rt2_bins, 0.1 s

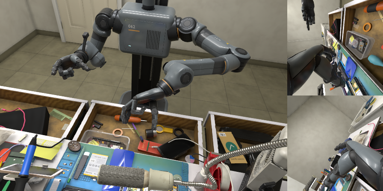R 549 -204 325, 81 58 8, 58 -81 0, 71, tips 17 -13 122, 29 105 124, 6 44 75, -13 40 67. L 654 79 231, 79 -6 -61, 9 100 2, 88, tips 17 5 123, 28 -99 125, 6 -99 125, -13 -40 67. Camera 1085 138 767, -73 -9 -68, -17 98 6

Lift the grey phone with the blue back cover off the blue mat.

0 128 128 128 128 128 128 67 128 128 128 128 128 128 128 128 128 128 128 128 131 124 124 127 142 130 22 128 128 128 128 128 128 128 128 128 128 128 128
